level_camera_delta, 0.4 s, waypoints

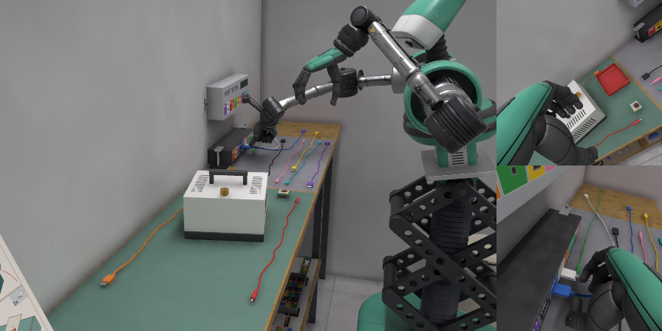R 22 494 1797, -43 89 16, 31 -2 95, 12, tips 17 27 107, 18 66 107, 6 43 73, -10 41 64, -22 40 57. L 180 231 1286, 0 100 0, 97 0 -26, 61, tips 15 -9 125, 21 -85 126, 4 -85 125, -12 -86 122, -27 -87 110. Base. Camera 538, 0 30 95, 100 -1 0

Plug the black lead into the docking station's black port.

R507492498497500501499t500501500i500500500m500500501r500500502l501500502 L500500500500500500501t500500500i500501500m500500500r500500500l500500500 B500500500
